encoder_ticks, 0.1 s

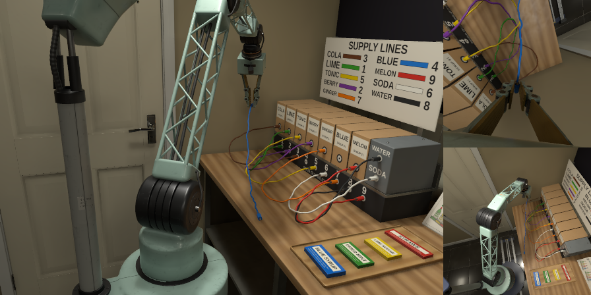R joints 37 29 81 1 50 -4, 773 -553 306, 28 -18 -94, 56 83 0, 15. Torso joints 24. Base. Camera -791 156 638, 89 -32 -32, -33 -94 2
2470,2383,2968,2065,2622,2007,15,24,0,0,2048

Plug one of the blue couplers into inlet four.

2473,2389,2935,1999,2651,2131,0,24,0,0,2048
